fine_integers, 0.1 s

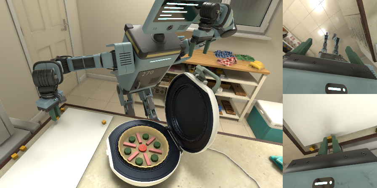R 217 -648 41, 1 -1 -100, 67 -74 1, 15. L 351 100 311, 0 0 -100, 0 -100 0, 110. Base. Camera 896 -635 571, -69 48 -55, 53 85 7
21723,-64802,4116,29207,11250,173,1511,35147,10008,31091,-31415,8,-10,11000,0,0,0

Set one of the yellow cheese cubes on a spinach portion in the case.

23841,-63214,7604,29380,11023,202,1369,35165,10033,31087,-31418,12,-14,11000,0,-9,2
